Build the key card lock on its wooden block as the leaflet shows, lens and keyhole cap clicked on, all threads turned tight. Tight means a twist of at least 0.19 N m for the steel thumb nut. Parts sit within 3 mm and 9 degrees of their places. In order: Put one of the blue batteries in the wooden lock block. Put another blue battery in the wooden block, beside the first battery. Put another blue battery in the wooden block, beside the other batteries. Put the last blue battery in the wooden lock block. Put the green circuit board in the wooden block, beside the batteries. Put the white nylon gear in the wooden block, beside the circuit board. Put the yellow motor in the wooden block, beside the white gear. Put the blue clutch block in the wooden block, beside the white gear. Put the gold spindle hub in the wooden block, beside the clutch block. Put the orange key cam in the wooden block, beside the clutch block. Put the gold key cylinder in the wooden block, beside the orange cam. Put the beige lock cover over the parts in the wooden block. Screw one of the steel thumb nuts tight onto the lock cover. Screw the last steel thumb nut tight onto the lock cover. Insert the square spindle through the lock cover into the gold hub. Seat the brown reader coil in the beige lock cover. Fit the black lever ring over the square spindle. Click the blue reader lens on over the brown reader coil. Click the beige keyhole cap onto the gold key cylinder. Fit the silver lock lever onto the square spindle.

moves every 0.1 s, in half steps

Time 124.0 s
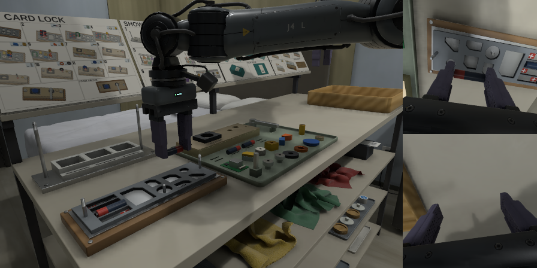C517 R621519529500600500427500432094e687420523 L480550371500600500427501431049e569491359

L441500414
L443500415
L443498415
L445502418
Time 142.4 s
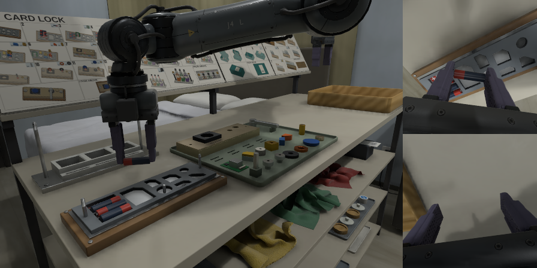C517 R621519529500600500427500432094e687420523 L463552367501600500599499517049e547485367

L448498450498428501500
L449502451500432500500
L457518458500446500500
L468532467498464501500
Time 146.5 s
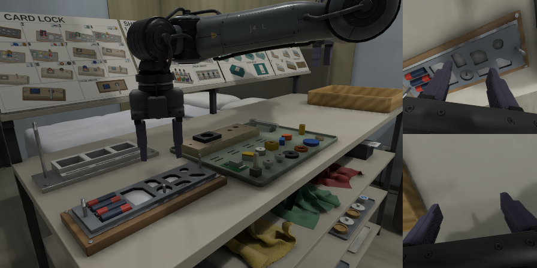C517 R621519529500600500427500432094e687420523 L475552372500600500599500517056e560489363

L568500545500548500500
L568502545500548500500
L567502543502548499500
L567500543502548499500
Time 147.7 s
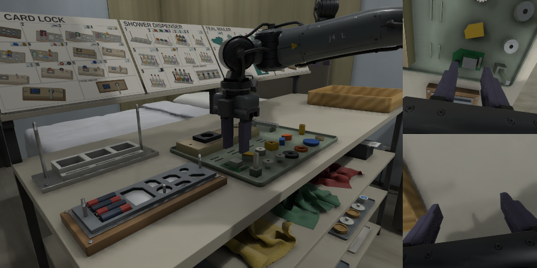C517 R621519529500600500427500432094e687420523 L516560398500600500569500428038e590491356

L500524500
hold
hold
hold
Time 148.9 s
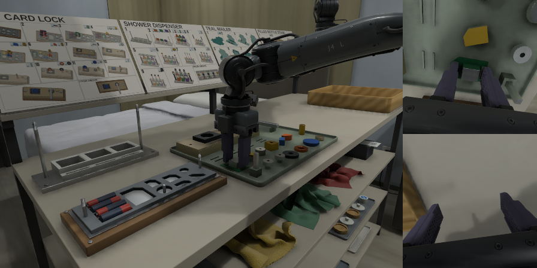C517 R621519529500600500427500432094e687420523 L516568399500600500568500427038e592491362

hold
L500500500
hold
hold
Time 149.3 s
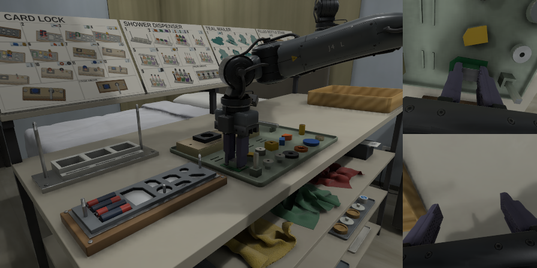C517 R621519529500600500427500432094e687420523 L516568398500600500568500427025e592491362

hold
hold
hold
L500494500
L500480500
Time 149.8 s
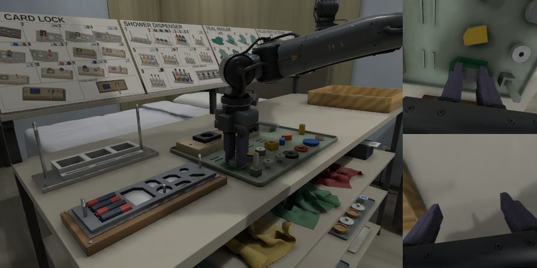C517 R621519529500600500427500432094e687420523 L516567398500600500568500427025e592491362

L497460497
L492438494
L476432481
L457438463
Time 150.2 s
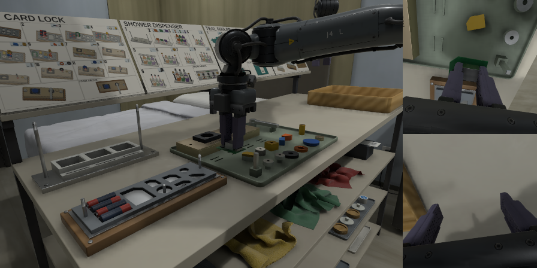C517 R621519529500600500427500432094e687420523 L513555396499600500568500427025e587491352

L438456450
L425480440
L420494434
L415498432
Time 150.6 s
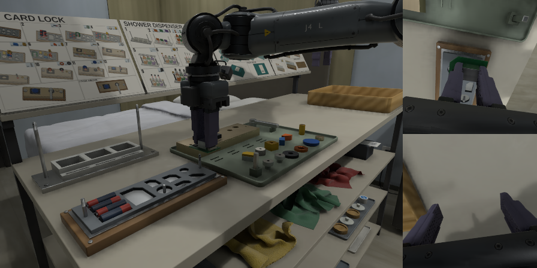C517 R621519529500600500427500432094e687420523 L495549382500600501568500427025e579492354

L414500431
L416500430
L416500430
L415498432
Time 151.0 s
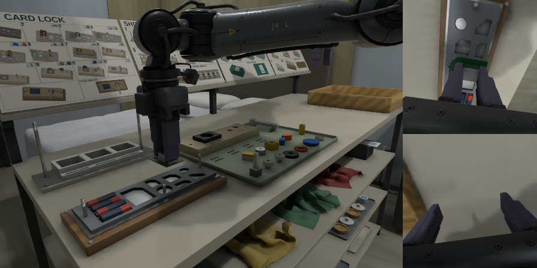C517 R621519529500600500427500432094e687420523 L476550366500600501568500427025e565491358

L427510441
L447532455498498501500
L471544475
L488542492
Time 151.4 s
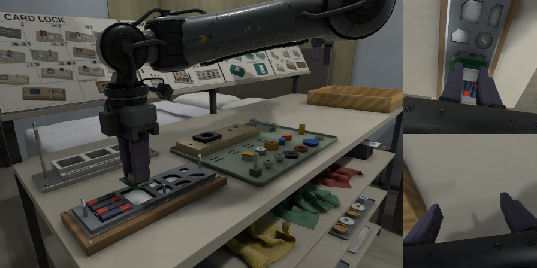C517 R621519529500600500427500432094e687420523 L466555358500600500569500427025e553488361

L499534498
L501522502
L503510500
L500502500
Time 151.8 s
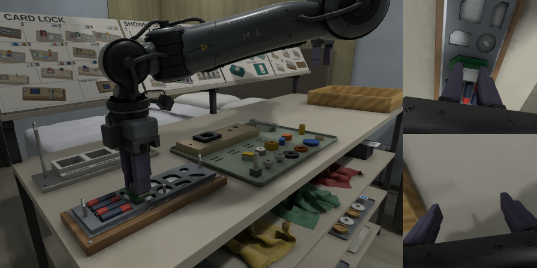C517 R621519529500600500427500432094e687420523 L466561358500600500569500427025e553487363

hold
L500500500
hold
L500504500
L500510500
L500512500
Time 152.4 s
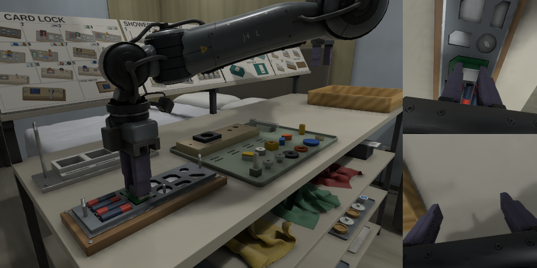C517 R621519529500600500427500432094e687420523 L466562358500600500569500427025e552487363

L500514500
L500512500498502501500
hold
L502502499500500500500
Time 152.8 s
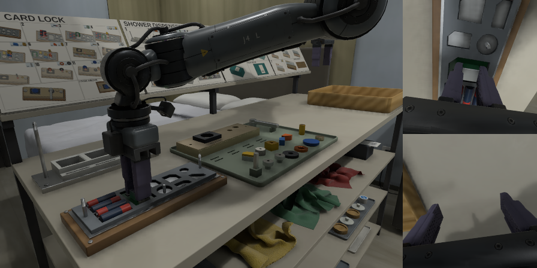C517 R621519529500600500427500432094e687420523 L466564358499600499568500427025e552487364

hold
hold
L500502500500500500510
L500502500500500500507
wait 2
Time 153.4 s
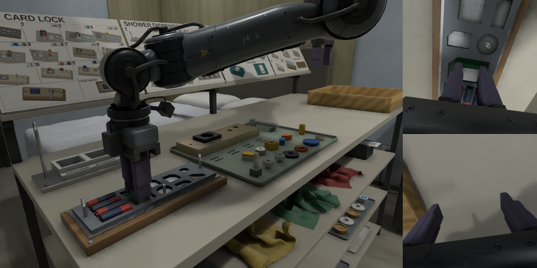C517 R621519529500600500427500432094e687420523 L466564358500600500568500427026e552487364

hold
hold
L500494500
L500482500
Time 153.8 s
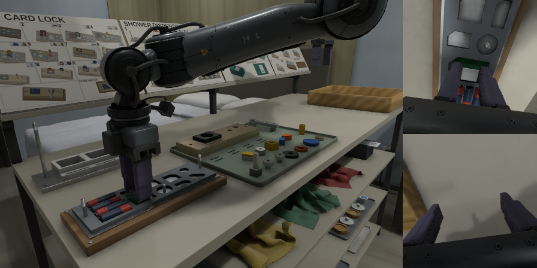C517 R621519529500600500427500432094e687420523 L466563358499600500568500427032e552487364

L503464500
L507444505
L525448521500502500500
L551470546499506498500
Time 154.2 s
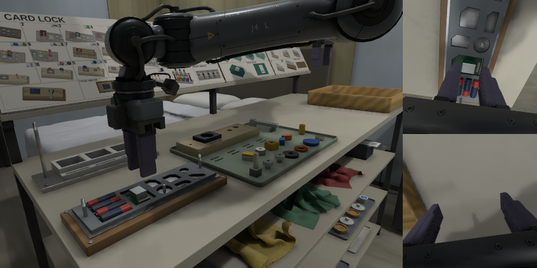C517 R620519529500600500427500432094e687420523 L470552361499600500567500426032e557489361

L572490562499508498500
L579498567502508499500
L577500568502508499508
L577500568500508500500
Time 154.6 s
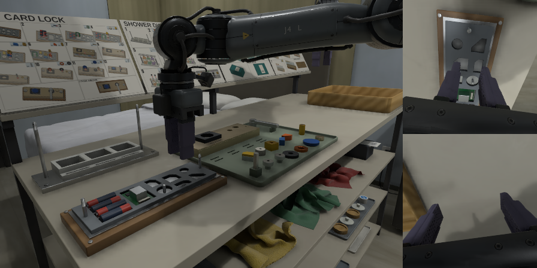C517 R621519529500600500427500432094e687420523 L487552376499600499563500422032e571491358

L577502568500508500500
L576502567502508499500
L576500567502510499500
L576500567502510499500
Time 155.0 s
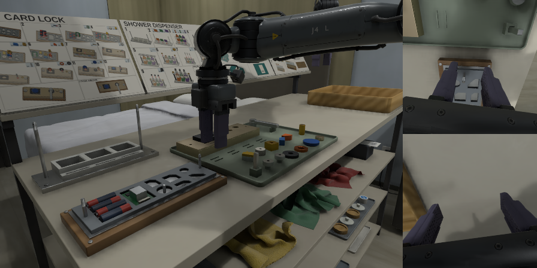C517 R621519529500600500427500432094e687420523 L504552391499600500557500418040e581492353

L576500567502508499500
L576500567499508498500
L576500567499508498500
L575500565502508499500
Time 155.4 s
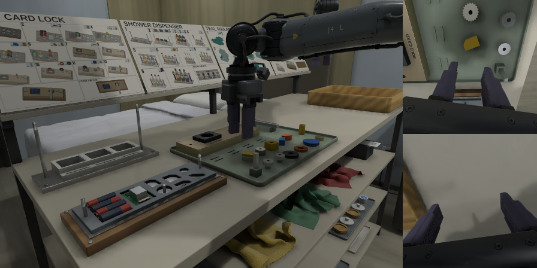C517 R621519529500600500427500432094e687420523 L521552406500600499552500414040e584491347

L574504564502508499500
L569512562502508499500
L552526548502506499500
L529544525
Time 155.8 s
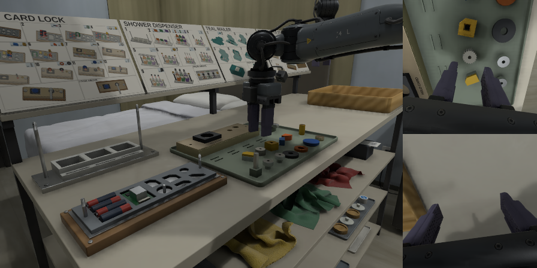C517 R621519529500600500427500432094e687420523 L535556417500600500547500412040e584491348

L509546508
L501536502
L499522498
hold
